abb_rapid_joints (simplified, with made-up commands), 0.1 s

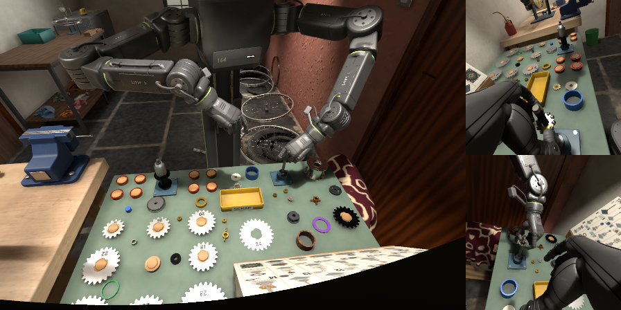R joints 68 66 -74 125 89 -51 17, 414 -129 1041, -24 24 -94, 71 70 0, 48, tips 12 -2 105, 12 81 105, 6 37 62, -8 33 55, -18 32 50. L joints 96 25 -134 87 -19 31 119, 466 42 910, -33 -9 -94, -27 96 0, 15, tips 14 -19 91, 14 -57 91, 5 -36 56, -9 -35 51, -18 -34 45. Torso joints 791. Base. Camera 910 -321 1404, -70 27 -66, 36 93 0
T_ROB_R: MoveAbsJ [67.7,66.0,-73.9,125.1,89.5,-50.9,16.6], v10, fine, tool0;
T_ROB_R: g_MoveTo 48.1;
T_ROB_R: Set_thumb [12.4,-2.0,104.7];
T_ROB_R: Set_index [12.3,80.6,105.1];
T_ROB_R: Set_middle [5.7,36.9,61.9];
T_ROB_R: Set_ring [-8.0,33.3,55.0];
T_ROB_R: Set_little [-17.8,32.5,49.7];
T_ROB_L: MoveAbsJ [96.0,25.1,-134.4,86.7,-18.9,31.2,118.8], v10, fine, tool0;
T_ROB_L: g_MoveTo 14.6;
T_ROB_L: Set_thumb [14.2,-19.4,90.8];
T_ROB_L: Set_index [14.3,-56.6,91.4];
T_ROB_L: Set_middle [5.2,-36.5,56.5];
T_ROB_L: Set_ring [-8.8,-34.9,50.6];
T_ROB_L: Set_little [-18.5,-33.6,45.2];
Set_torso [790.8];
Set_base [0.0,0.0,0.0];

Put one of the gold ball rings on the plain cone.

T_ROB_R: MoveAbsJ [68.0,66.1,-74.1,125.1,89.7,-50.9,16.5], v20, fine, tool0;
T_ROB_R: g_MoveTo 48.0;
T_ROB_R: Set_thumb [12.4,-1.9,104.7];
T_ROB_R: Set_index [12.3,80.7,105.1];
T_ROB_R: Set_middle [5.7,36.9,62.0];
T_ROB_R: Set_ring [-8.1,33.5,54.5];
T_ROB_R: Set_little [-17.4,32.7,49.2];
T_ROB_L: MoveAbsJ [88.0,24.0,-131.8,80.7,-21.4,30.8,116.5], v400, fine, tool0;
T_ROB_L: g_MoveTo 11.6;
T_ROB_L: Set_thumb [13.6,-20.8,89.9];
T_ROB_L: Set_index [14.5,-54.2,90.8];
T_ROB_L: Set_middle [5.2,-36.5,56.6];
T_ROB_L: Set_ring [-8.8,-35.0,50.8];
T_ROB_L: Set_little [-18.2,-33.6,45.2];
Set_torso [789.8];
Set_base [-0.1,0.1,0.0];
